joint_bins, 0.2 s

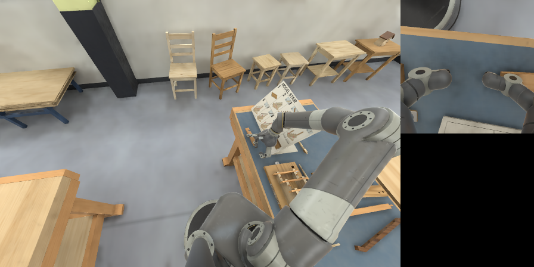R joints 6 56 26 94 -37 57 -35, 552 145 24, -26 5 -97, 65 75 -14, 39, tips 0 -32 158, 30 125 157, 0 30 160, -30 125 157. Torso joints 872. Base. Camera -6 200 867, 42 33 -84, 62 -78 0

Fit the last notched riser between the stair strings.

127 126 129 131 129 127 131 66 128 128 128 128 128 128 128 128 128 128 128 128 128 128 128 128
